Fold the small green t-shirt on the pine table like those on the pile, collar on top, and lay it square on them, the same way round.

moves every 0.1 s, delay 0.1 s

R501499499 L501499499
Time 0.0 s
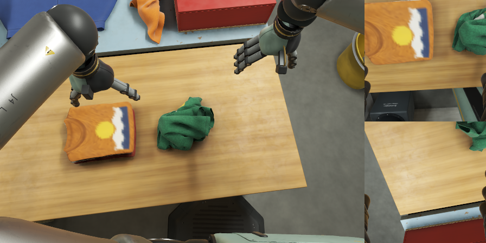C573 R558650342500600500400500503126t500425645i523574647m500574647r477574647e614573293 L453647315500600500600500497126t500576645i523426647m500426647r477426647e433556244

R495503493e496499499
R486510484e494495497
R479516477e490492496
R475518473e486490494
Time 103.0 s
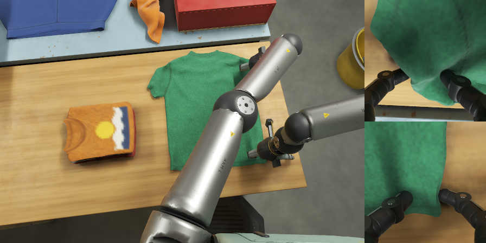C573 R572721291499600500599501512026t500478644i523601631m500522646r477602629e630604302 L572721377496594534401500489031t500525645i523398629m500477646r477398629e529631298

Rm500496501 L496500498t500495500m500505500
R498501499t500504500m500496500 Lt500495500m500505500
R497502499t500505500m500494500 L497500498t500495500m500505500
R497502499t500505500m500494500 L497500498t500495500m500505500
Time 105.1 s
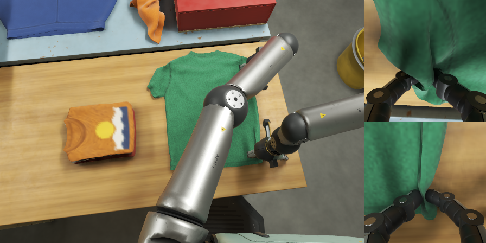C573 R570721291499600500599501512000t500489645i523591639m500506647r477591638e628604302 L570721376496594534401500489001t500512646i523407637m500494647r477409638e525630300

R500501499r500493504 L499499498r500507504
R499497499500501498500i500499501r500493504 L497495498500500499500i500504502r500507504
R498494499i500498501r500493503 L495489498500501498500i500504502r500507504
R496491499500500498500i500499500r500495502 L493485498500501497500i500505503r500506503
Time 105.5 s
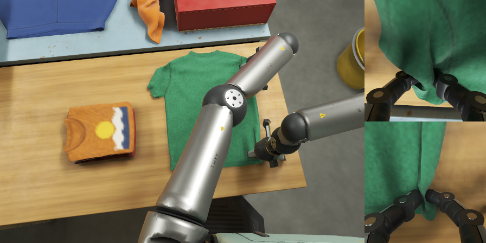C573 R570720291501600500599499511000t500489646i523589640m500506648r477582643e627603302 L569720376497594534401501489001t500512646i523413641m500494647r477417643e520628302

R495489498500500497500r500497501 L492484498500501497500i500505503e479487507
R494489498501500496500 L490485498500502496500
R493490499501500496500 L488485498501502495500i500502501
R491491499501499495500 L485485498501502493500
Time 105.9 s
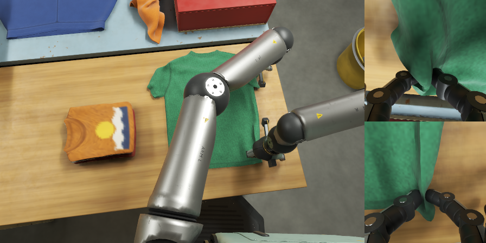C573 R568716291505600501599495511000t500489646i523584643m500506648r477578645e621600302 L566713376503594535401506491001t500512646i523418644m500494648r477422645e507623306

R489491498500499494500 L484486498500502492500
R489493498501500494500 L482488497500503492500i500501500
R489494498501500493500 L481490497501503492500
R487495498501500493500 L479492498501503491500t500482492i500501500
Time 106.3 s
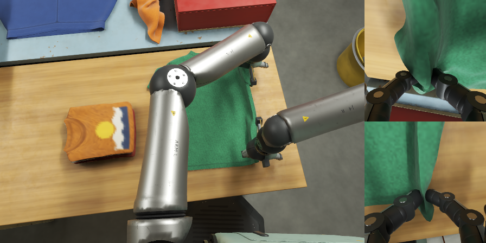C573 R564713290514599502598486511000t500489646i523583643m500507648r477578645e610598303 L559708375515592535402517495001t500512646i523419644m500493648r477422645e488621308

R486496498501500493500 L479494497501504490500i500502501
R487498498501500492500 L478496497501504490500i500503501
R487499498501500492500 L478498497501503491500
R487500497501500493500 L478501497501503491500
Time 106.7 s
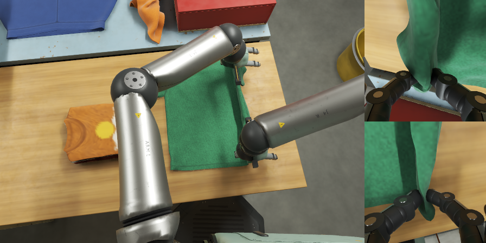C573 R559711290523597503597476511000t500489646i523583643m500507648r477578645e599598302 L551705375528589536405530500001t500511646i523421645m500493648r477422645e473622305

R488502497501500493500 L479503497501504491500e467507488
R488503498501500493500 L479505497501504491500e471509488
R489504498501500494500 L481506497501503492500e475510488
R491504498501500495500 L483508498501502493500e480510489
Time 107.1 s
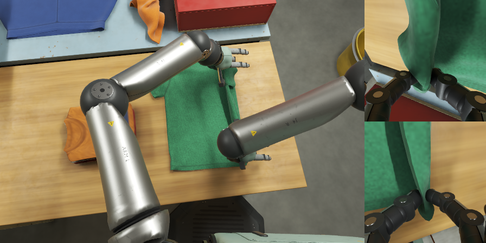C573 R553712289535594504593465511000t500489646i523583643m500507648r477578645e582600299 L540707374543583535410544506001t500511645i523423645m500493648r477422645e455626299

R493504498501500495500 L487509498501502494500
R493504498501500496500 L489510498501502495500
R494505498501499497500 L490510498500502496500
R495505498500499498500 L490510498500501496500
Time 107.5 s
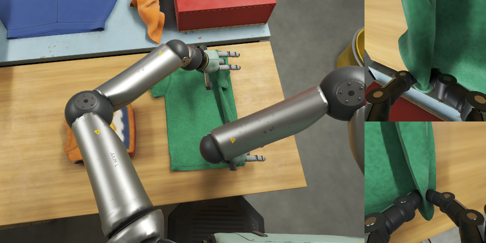C573 R549714289542591505590458510000t500489646i523583643m500507648r477578645e574603296 L534711373551579535414551509000t500511645i523423645m500493648r477422645e449630295

R497504499500500498500 L493509498501501497500
R499502499 L497505499
R500500499
hold
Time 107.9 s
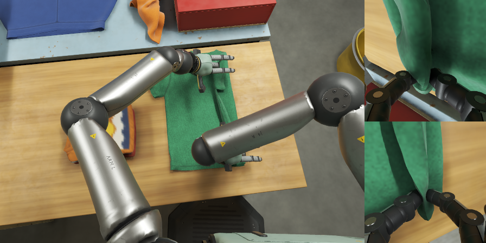C573 R548716289544590505589456510000t500489646i523583643m500507648r477578645e571605295 L532715373554577535416554511000t500511645i523423645m500493648r477422645e447632294

hold
hold
hold
L502499499
R502500499 L503499500
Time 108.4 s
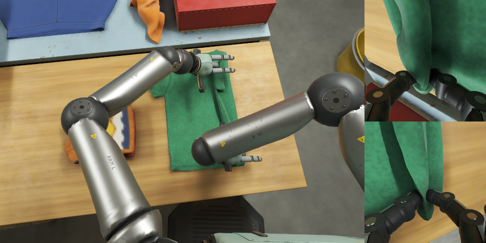C573 R548716289544590505589456510000t500489646i523583643m500507648r477578645e571605295 L532715373554577535416554510000t500511645i523423645m500493648r477422645e448632294

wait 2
L501499499
hold
L501499499499500499500
L500499499499498496500
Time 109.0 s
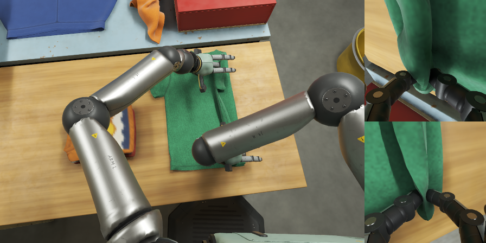C573 R548716289544590505589456510000t500489646i523583643m500507648r477578645e571605295 L532715374554577534417554510000t500511645i523423645m500493648r477422645e448632294

L500499499498497493500
L499498498498496492500
L499497499498496490500
L499498498497496489500
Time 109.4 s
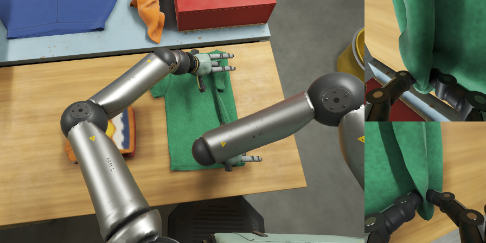C573 R548716289544590505589456510000t500489646i523583643m500507648r477578645e571605295 L532714373560572535422563504000t500511645i523423645m500493648r477422645e445636291

L499499499497495489500
L500499499497494488500
L499499499498495488500
L498500498498498487500
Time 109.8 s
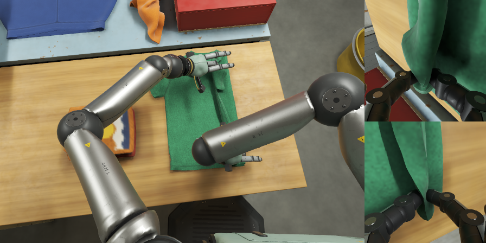C573 R548716289544590505589456510000t500489646i523583643m500507648r477578645e571605295 L532714374569562537435575495000t500511645i523423645m500493648r477422645e442641287

L498500498499501487500
L498500499500502487500
L498500499500503487500
L498500499500503488500
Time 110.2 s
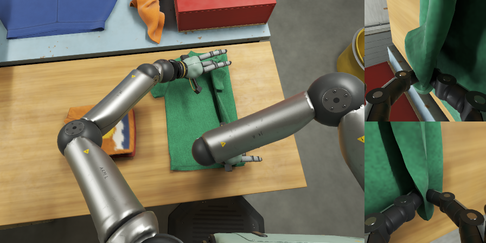C573 R548716289544590505589456510000t500489646i523583643m500507648r477578645e571605295 L531714373580548535450587495000t500510645i523423645m500493648r477422645e441647284

L499500499500502490500
L500500499500502491500
L500500499500502492500
hold
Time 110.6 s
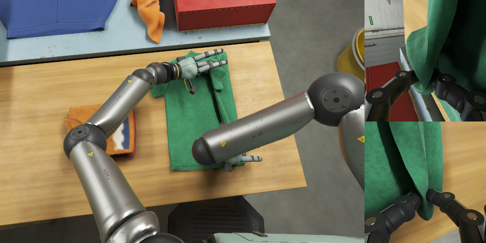C573 R548716289544590505589456510000t500489646i523583643m500507648r477578645e571605295 L530714373588536531464593496000t500510645i523423645m500493648r477422645e443652283

hold
hold
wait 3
Rt500515493i500503498m500478488r500502499 L500498499t500486493i500497499m500523487r500498499
Rt500504496i500511493m500493494r500510495 L500497499t500497497i500488494m500508494r500489494
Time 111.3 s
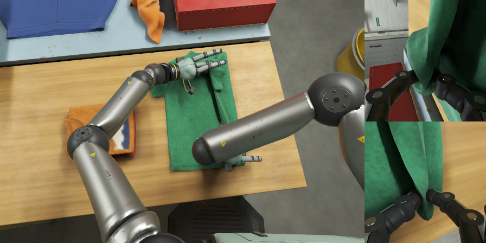C573 R548716289544590505589456510000t500489646i523583643m500507648r477578645e571605295 L530714373589534531466594496000t500510645i523423645m500492648r477422645e444652283

Rt500491499i500517488m500510498r500518490 L501496499t500509499i500481489m500492498r500481488
Rt500486499i500515489m500516499r500517489 Lt500513500i500482488m500486499r500483489
Rt500485501i500508494m500518501r500513491 L501497499t500514501i500487491m500484500r500488491
Rt500491501i500505496m500510501r500509493 L501497499t500509501i500491493m500490501r500493495
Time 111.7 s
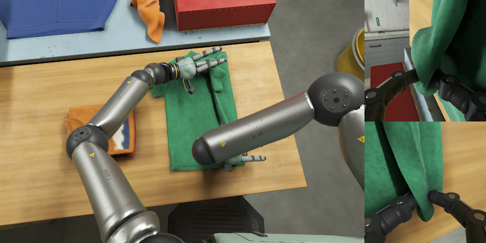C573 R548716289544590505589456510018t500481644i523597634m500517646r477595635e571605295 L530713373589534531466594496017t500518645i523404634m500484646r477404634e443652283

Rt500496500i500505496 L501497499t500504500m500497500r500495496
Rt500499500 L501497499t500501500
Lr500498499
hold
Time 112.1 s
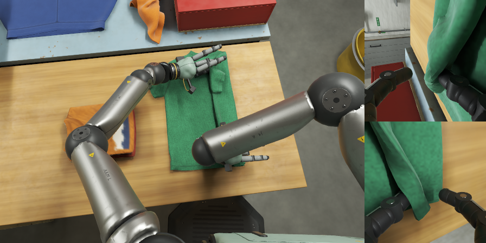C573 R548716289544590505589456510031t500475645i523602630m500523647r477602629e571605295 L530712373589534531466594496029t500524645i523397629m500478646r477398630e443651283

hold
R496498499500500504500 L493498497
R492497498499500507500 L485498496
R491495498499500509500 L480498497
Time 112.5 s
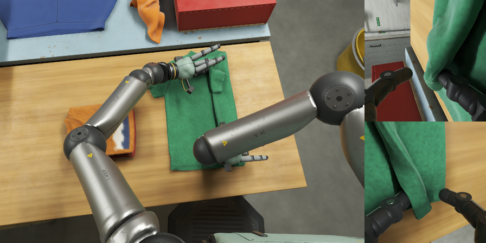C573 R546716289539592504591461511031t500475645i523603629m500523647r477602629e574604296 L526712373589534531466594496029t500524645i523397629m500478646r477397629e441651282

R490493498499500510500 L479498497e493493498
R491488498499501510500 L478494497500500504500
R492484498499501509500 L479489496499500509500
R494480498499500509500 L479485496499501512500
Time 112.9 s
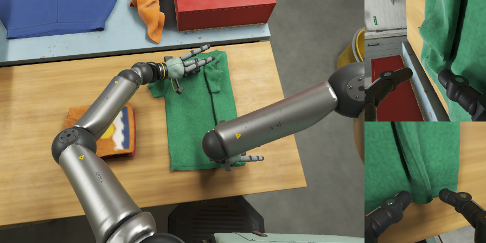C573 R541711288525597503596474511031t500475645i523603629m500523647r477602629e582600299 L516710372586540531460591495029t500524645i523397629m500478646r477397629e435645280

R496479498499501509500 L480483496500502512500
R498480499500506507500 L481483497503505512500
R500483500500510504500 L482485497505508512500
R502485501500511503500e510487499 L483486497507510511500
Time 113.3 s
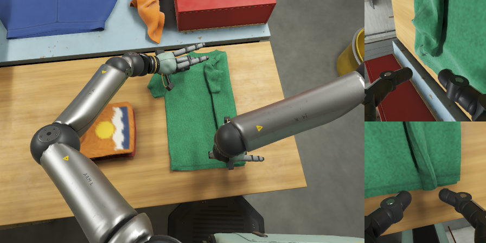C573 R539703288516599501599484503031t500475645i523603629m500523647r477602629e591596300 L508704371580553527444583502029t500524645i523397629m500478646r477397629e431634280

R503485501501512503500e508480496 L483486497508510511500
R504485501501512502500 L484486497507510512500
R504485501501513503500 L485485497507511512500
R506486502500512503500 L486486497508511512500
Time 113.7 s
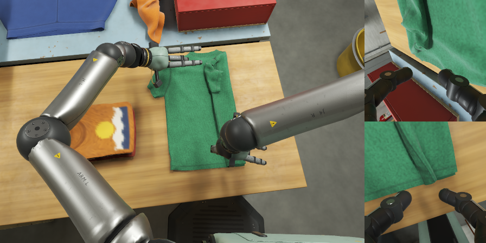C573 R540696289511599500598489484031t500475645i523603629m500523647r477602629e596589299 L500698370574564522433571522029t500524645i523397629m500478646r477397629e430624281

R507487503500512503500 L487487497507510512500
R508488503501512503500 L488488497507510511500
R509488503501512502500 L489488497507510511500
R511490503501511502500 L490488497507510511500
